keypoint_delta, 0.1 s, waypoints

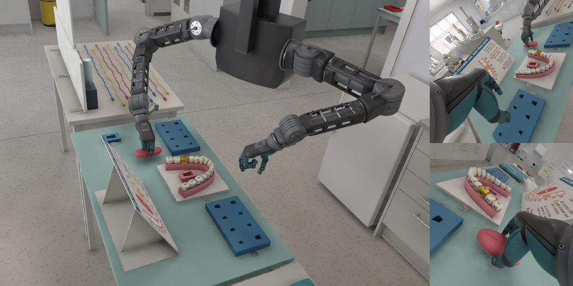R -200 1039 1464, 0 100 0, 42 0 -91, 32, tips 15 14 124, 15 79 126, 6 44 67, -10 41 58. L 207 839 1116, -1 100 0, 100 1 -9, 28, tips 15 -17 125, 15 -77 125, 7 -44 74, -10 -40 66. Base. Camera 1082, 5 55 83, 100 -9 0

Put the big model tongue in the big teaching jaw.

R509438491507500487494499515t501516498i501484498m500500497r500501498 L499500500496501502505501502t500500500i500500500m500500500r500500499
